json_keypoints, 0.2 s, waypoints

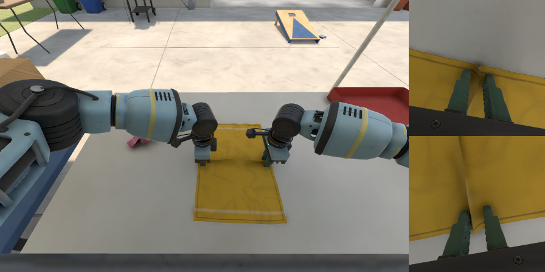R 502 -226 14, 1 0 -100, 100 -1 1, 19. L 506 6 14, 1 0 -100, 100 -1 1, 18. Base. Head 0 50. Camera 189 0 529, 64 0 -77, 0 -100 0
{"right": {"points": [501.7, -225.9, 133.7, 483.0, -226.2, 13.6, 521.7, -226.6, 13.8]}, "left": {"points": [505.2, 6.2, 133.7, 524.9, 5.7, 13.8, 486.8, 5.9, 13.6]}, "base": [0.0, 0.0, 0.000], "head": [0.000, 0.873]}

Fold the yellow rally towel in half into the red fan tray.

{"right": {"points": [501.2, -227.3, 131.6, 482.5, -227.1, 11.5, 521.0, -227.5, 11.7]}, "left": {"points": [505.3, 6.1, 130.7, 525.1, 5.7, 10.8, 487.2, 6.0, 10.5]}, "base": [-0.1, 0.3, 0.000], "head": [-0.007, 0.872]}
